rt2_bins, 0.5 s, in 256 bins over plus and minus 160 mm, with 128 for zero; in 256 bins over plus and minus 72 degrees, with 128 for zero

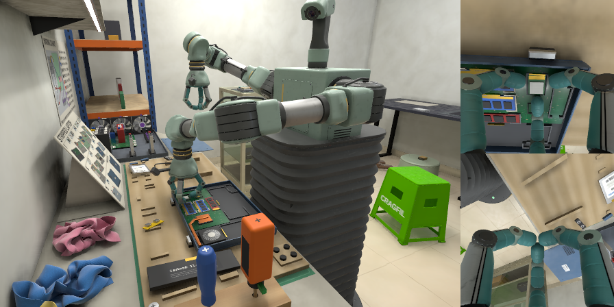R 349 -290 275, 0 0 -100, 50 -86 0, 5, tips 0 -10 133, 9 5 133, -9 6 133. L 480 -54 25, 1 0 -100, 54 -84 0, 33, tips 0 25 132, 22 -13 132, -20 -11 132. Base. Camera 657 737 467, -37 -87 -33, -92 40 0

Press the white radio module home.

0 128 128 128 128 128 128 246 128 128 128 128 128 128 128 128 128 128 128 136 128 128 128 195 128 128 129 128 128 129 128 128 128 128 128 128
